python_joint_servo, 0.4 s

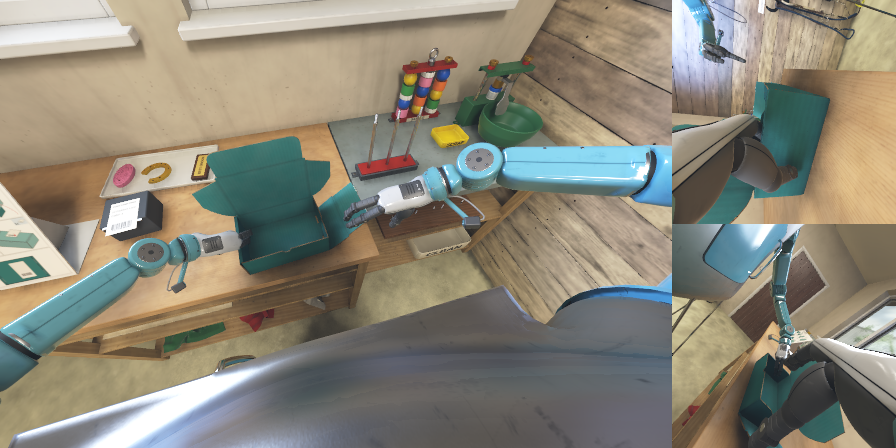R joints 71 75 -95 121 133 -29 -83, 348 -171 186, 16 37 -91, 5 92 39, 96, tips 15 -12 123, 21 104 125, 4 107 125. L joints 37 47 -64 88 108 -24 -108, 483 159 37, 59 -20 -78, 11 98 -17, 3, tips 15 -38 123, 19 -57 125, 4 -57 126. Torso joints 416. Base. Head -15 57. Camera 103 -19 609, 52 -14 -84, -27 -96 0
right.servo_j([1.246, 1.303, -1.656, 2.117, 2.318, -0.507, -1.446])
right.gripper.move(0.096)
right.move_thumb(0.015, -0.012, 0.123)
right.move_index(0.021, 0.104, 0.125)
right.move_middle(0.004, 0.107, 0.125)
left.servo_j([0.645, 0.822, -1.119, 1.541, 1.887, -0.425, -1.892])
left.gripper.move(0.003)
left.move_thumb(0.015, -0.038, 0.123)
left.move_index(0.019, -0.057, 0.125)
left.move_middle(0.004, -0.057, 0.126)
torso.move(0.416)
base.move(0.000, 0.000, 0.000)
head.move(-0.270, 0.998)

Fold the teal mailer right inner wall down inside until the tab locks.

right.servo_j([1.246, 1.299, -1.655, 2.112, 2.320, -0.510, -1.445])
right.move_thumb(0.016, -0.013, 0.123)
right.move_index(0.021, 0.105, 0.125)
right.move_middle(0.004, 0.106, 0.125)
left.servo_j([0.468, 0.740, -0.886, 1.421, 2.119, -0.554, -2.346])
left.gripper.move(0.000)
left.move_thumb(0.018, -0.062, 0.113)
left.move_index(0.019, -0.038, 0.117)
left.move_middle(0.004, -0.047, 0.121)
